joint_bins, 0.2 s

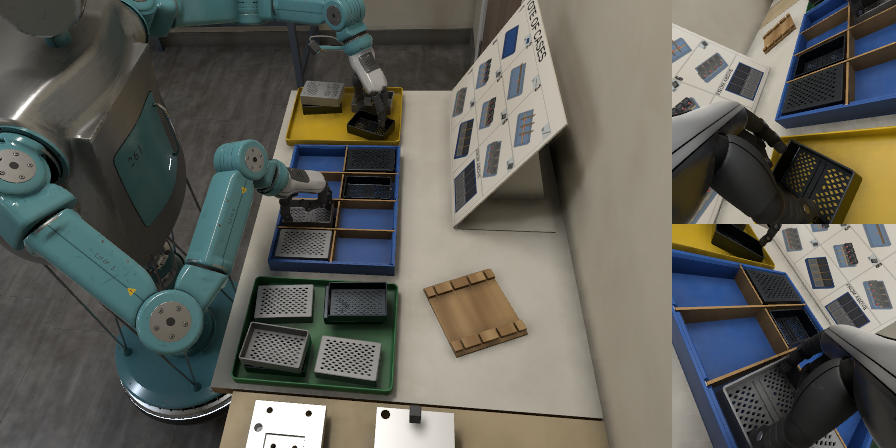R joints 60 27 -65 121 34 -86 49, 452 -34 34, -2 1 -100, 89 46 -1, 42, tips 16 4 124, 20 88 127, 5 35 75. L joints 62 51 -49 94 80 -66 -19, 555 249 55, 0 0 -100, -65 76 0, 40, tips 15 -9 124, 15 -84 125, 6 -44 74. Torso joints 266. Base. Camera 647 -716 826, -13 63 -76, 99 11 -8

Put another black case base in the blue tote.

126 128 127 126 125 131 127 141 128 128 128 128 128 128 128 128 128 126 127 128 126 127 131 126 103 128 128 128 128 128 128 128 128 128 128 128 128 128
